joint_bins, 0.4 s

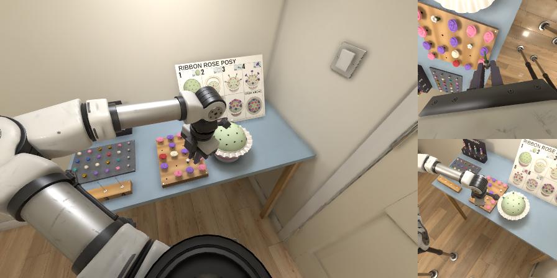R joints -66 108 87 130 81 91 -19, 607 43 913, 3 22 -98, -70 -69 -18, 15. Torso joints 586. Base. Camera 250 -1 1378, 69 -1 -72, -1 -100 0

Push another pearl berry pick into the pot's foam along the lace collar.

134 124 117 134 130 107 69 29 128 128 128 128
